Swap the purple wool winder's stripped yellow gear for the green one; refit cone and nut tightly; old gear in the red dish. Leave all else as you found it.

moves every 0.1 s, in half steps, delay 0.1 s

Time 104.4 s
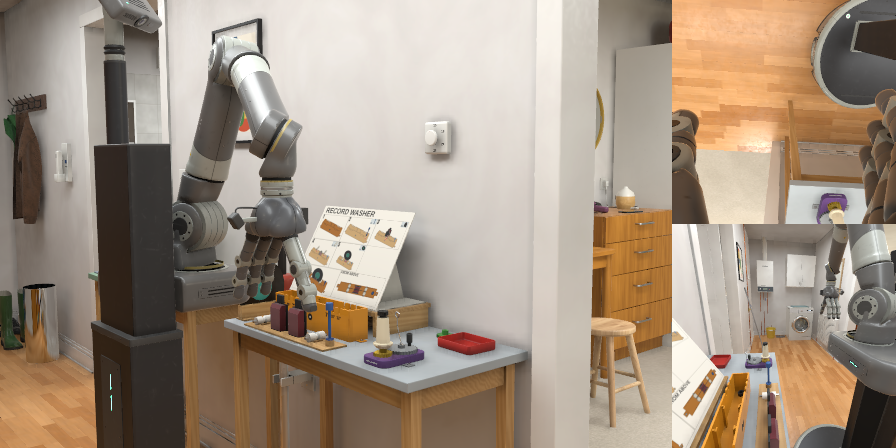C505 R471565580500600500437500578152t500408676i530590678m500590678r470590678e442452664

hold
Ri500503499r500503499
Ri500513494r500513494
Ri500520490r500520490
Ri500528482r500528482
Ri500522485r500522485
Ri500515489r500515489
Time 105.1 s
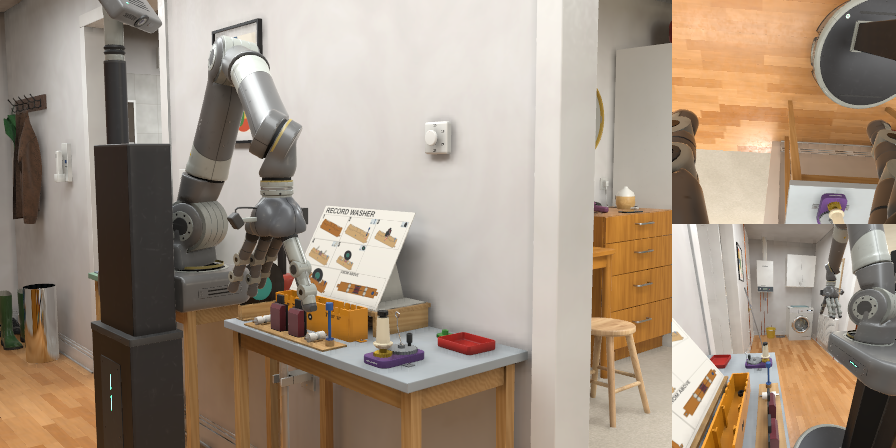C505 R471565580500600500437500578152t500407676i530614666m500590678r470614666e442452664

Ri500507494r500507494
hold
Rt500501500m500499500
R504498509500498500500t500509500m500491500
R512494522500496500500t500512500m500488500
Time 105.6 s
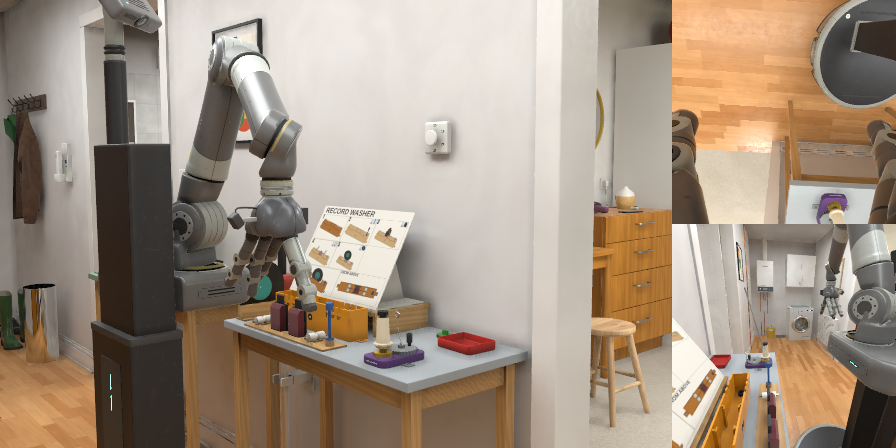C505 R471565581500600500437500578152t500408676i530621660m500589678r470621660e442452664

R524492545500490500500t500511500m500489500
R535494566500486500500t500509499m500490499
R541496581500484500500t500508499m500489499
R547498587500482500500t500507499m500489499
R549500589502480501500t500506500m500488500
